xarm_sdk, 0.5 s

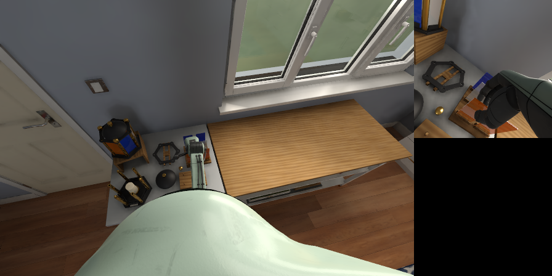R 626 -9 893, 0 0 -100, 100 4 0, 22, tips 19 35 149, 31 76 150, 8 77 150, -13 48 79. Base. Camera 101 -13 1787, 56 -10 -82, -18 -98 0
arm.set_servo_cartesian([625.6, -9.0, 893.0, -180.0, -0.1, 92.5])
arm.set_gripper_position(163)
arm.move_thumb(19.5, 35.4, 148.7)
arm.move_index(30.7, 76.5, 149.6)
arm.move_middle(7.7, 76.8, 149.9)
arm.move_ring(-13.4, 48.4, 79.5)
base.move(0.0, 0.0, 0.0)

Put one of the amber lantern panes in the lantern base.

arm.set_servo_cartesian([625.9, -8.9, 893.5, -180.1, -0.1, 92.5])
arm.set_gripper_position(79)
arm.move_thumb(19.6, 42.2, 148.7)
arm.move_index(30.7, 71.3, 149.7)
arm.move_middle(7.7, 69.8, 150.0)
arm.move_ring(-13.4, 48.3, 78.9)
